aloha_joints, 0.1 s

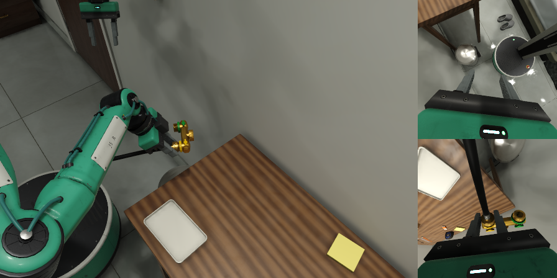R joints -12 78 -10 131 36 -75 80, 445 -461 173, 43 -26 -86, 51 86 0, 30. L joints 64 21 -65 102 -91 94 -51, 492 -27 266, -26 -33 -91, -79 61 1, 60. Torso joints 705. Camera 183 -947 891, 39 48 -78, 77 -63 0
[1.118, 0.363, -1.134, 1.776, -1.592, 1.633, -0.898, 0.54, -0.204, 1.354, -0.177, 2.290, 0.628, -1.306, 1.388, 0.27, 0.705]

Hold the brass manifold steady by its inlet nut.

[1.105, 0.359, -1.151, 1.768, -1.619, 1.615, -0.910, 0.54, -0.099, 1.275, -0.280, 2.321, 0.604, -1.285, 1.208, 0.15, 0.705]
